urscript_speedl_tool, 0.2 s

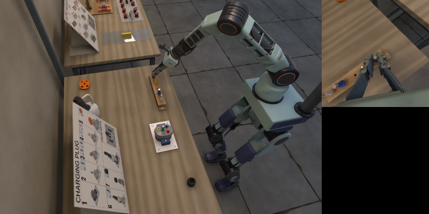R 4 921 964, -56 82 9, 15 0 99, 12. Base. Camera 999, 3 79 61, 100 -4 0

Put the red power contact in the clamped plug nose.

speedl(in_tool([0.018, 0.000, -0.026, 0.00, 0.00, 0.00]), a=5)
rq_move(255)
set_base([0.000, 0.000, 0.00])
